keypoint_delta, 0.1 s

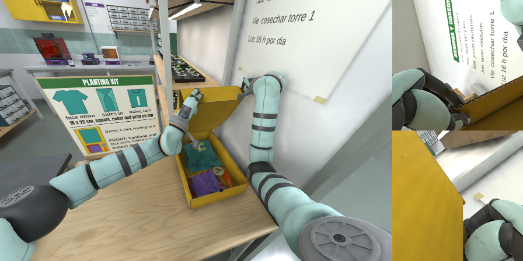R 227 207 601, 8 80 59, -7 -59 81, 0, tips 12 35 104, 18 43 106, 4 46 105. L 22 189 464, 39 0 92, -18 98 7, 0, tips 13 -37 103, 18 -47 104, 3 -50 104. Base. Head -27 30. Camera 1402, 3 58 81, 100 -5 0

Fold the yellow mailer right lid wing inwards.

R501499500t505530482i497477488m500491495 L500501501498505501499496500t502476488i499520489m501510495 B500500500
